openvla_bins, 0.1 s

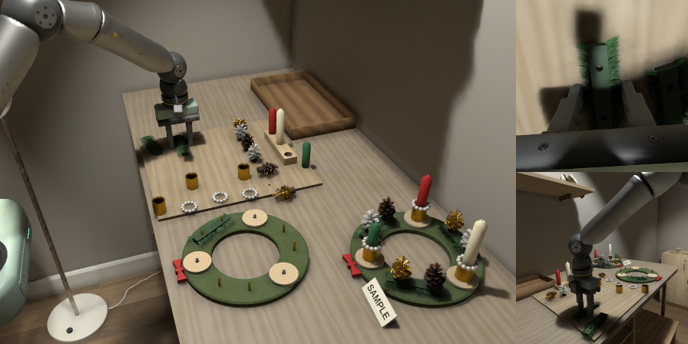R -216 -81 1277, 1 82 57, -94 20 -26, 41. Camera 1572, -1 -82 -57

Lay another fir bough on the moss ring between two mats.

128 126 126 128 128 128 84
